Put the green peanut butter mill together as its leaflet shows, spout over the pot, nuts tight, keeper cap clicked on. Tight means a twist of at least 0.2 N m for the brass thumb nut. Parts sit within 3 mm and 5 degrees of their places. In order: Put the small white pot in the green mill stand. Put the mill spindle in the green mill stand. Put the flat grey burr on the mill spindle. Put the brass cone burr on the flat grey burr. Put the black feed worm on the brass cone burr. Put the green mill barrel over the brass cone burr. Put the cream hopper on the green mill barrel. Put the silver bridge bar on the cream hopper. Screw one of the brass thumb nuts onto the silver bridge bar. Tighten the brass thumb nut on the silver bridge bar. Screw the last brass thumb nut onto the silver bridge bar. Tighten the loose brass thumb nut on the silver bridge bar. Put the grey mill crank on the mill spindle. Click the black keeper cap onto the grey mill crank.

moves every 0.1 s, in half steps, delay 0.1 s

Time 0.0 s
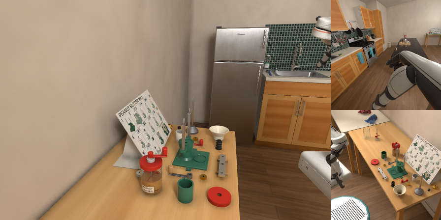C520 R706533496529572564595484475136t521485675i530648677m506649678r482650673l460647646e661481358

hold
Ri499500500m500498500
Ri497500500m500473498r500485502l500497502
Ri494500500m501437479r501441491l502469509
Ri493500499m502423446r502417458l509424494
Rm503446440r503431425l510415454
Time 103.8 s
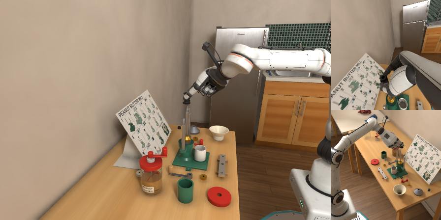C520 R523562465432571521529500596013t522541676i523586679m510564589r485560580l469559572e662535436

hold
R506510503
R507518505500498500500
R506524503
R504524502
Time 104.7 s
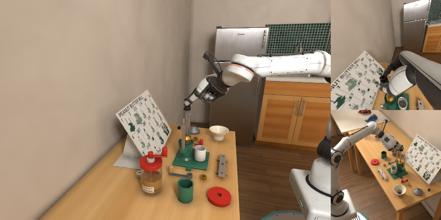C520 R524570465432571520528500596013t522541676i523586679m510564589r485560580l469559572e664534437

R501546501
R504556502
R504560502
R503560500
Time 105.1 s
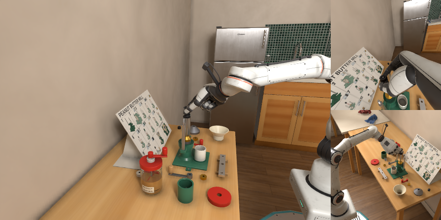C520 R524580465432571520528500596013t522541676i523586679m510564589r485560580l469559572e664534437

R503560500
R504560502
R503550503
R501536501
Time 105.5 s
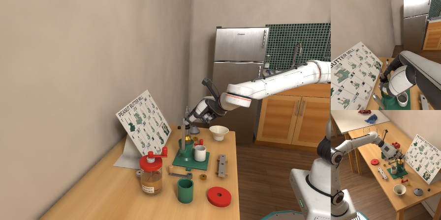C520 R524594465432571520528500596013t522541676i523586679m510564589r485560580l469559572e663535436

R503518500
hold
hold
hold
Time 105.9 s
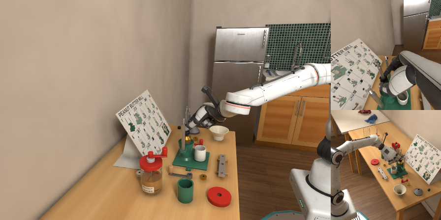C520 R524599465432571520528500596013t522541676i523586679m510564589r485560580l469559572e662535436

hold
R501500501
R501504501
R503506503
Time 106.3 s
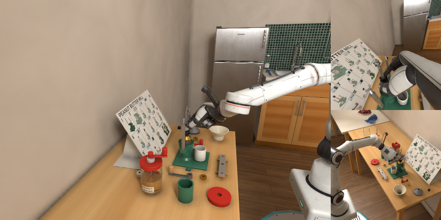C520 R524599465432571520528500596013t522541676i523586679m510564589r485560580l469559572e661535436

R504506502
R503506500
R503506500
R501508501
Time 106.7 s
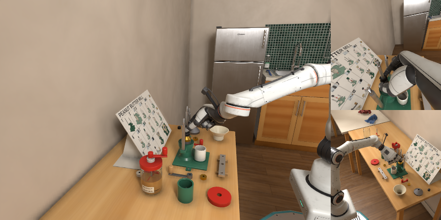C520 R524601465432571520528500596013t522541676i523586679m510564589r485560580l469559572e661535436

R501508501
hold
R501498501
R501498501
